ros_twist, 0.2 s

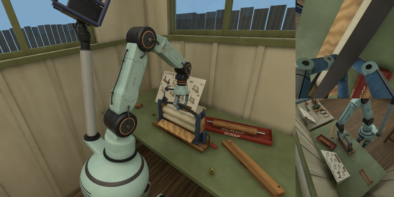R 386 -17 200, -13 -3 -99, 99 0 -13, 3, tips 0 -18 144, 5 -1 147, -6 -1 146. Base. Camera -347 -580 740, 57 68 -45, 74 -67 -8

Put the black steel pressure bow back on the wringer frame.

twist: {linear: {x: 0.000, y: 0.000, z: -0.003}, angular: {x: 0.00, y: 0.00, z: 0.00}}
gripper: {position: 0.002}
thumb: {thumb_x: 0.000, thumb_y: -0.008, thumb_z: 0.003}
index: {index_x: 0.012, index_y: 0.007, index_z: 0.007}
middle: {middle_x: -0.012, middle_y: 0.006, middle_z: 0.006}
cmd_vel: {linear: {x: 0.000, y: 0.000}, angular: {z: 0.00}}
